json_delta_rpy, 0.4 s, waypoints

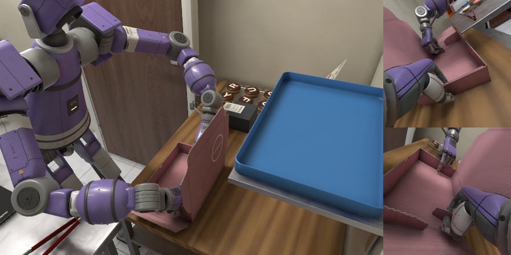R 512 -71 17, 3 10 -99, 29 95 10, 0, tips 17 35 108, 20 47 106, 6 46 62, -10 43 56. L 464 177 24, 3 -10 -99, -20 97 -11, 15, tips 14 -26 126, 15 -68 127, 7 -44 61, -10 -42 58. Base. Camera 847 -560 818, -39 68 -62, 88 47 -4

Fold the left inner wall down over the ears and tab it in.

{"right": {"position": {"x": 0.0, "y": 1.7, "z": -2.5}, "rotation": {"roll": 0.1, "pitch": -0.1, "yaw": -0.5}, "thumb": {"thumb_x": 2.9, "thumb_y": 22.4, "thumb_z": -18.1}, "index": {"index_x": 4.1, "index_y": -17.3, "index_z": -14.1}, "middle": {"middle_x": 0.0, "middle_y": -1.0, "middle_z": 0.7}, "ring": {"ring_x": 0.0, "ring_y": -0.9, "ring_z": 0.6}}, "left": {"position": {"x": 0.0, "y": 0.0, "z": 40.0}, "rotation": {"roll": -0.1, "pitch": 0.4, "yaw": -0.2}, "grip": 0.74, "thumb": {"thumb_x": 1.0, "thumb_y": 38.0, "thumb_z": -3.0}, "index": {"index_x": 0.0, "index_y": -38.0, "index_z": -3.0}, "middle": {"middle_x": -0.8, "middle_y": 0.2, "middle_z": 14.8}, "ring": {"ring_x": 0.0, "ring_y": 2.0, "ring_z": 7.0}}, "base": {"forward": -0.1, "left": -0.3, "turn_left": 0.1}}
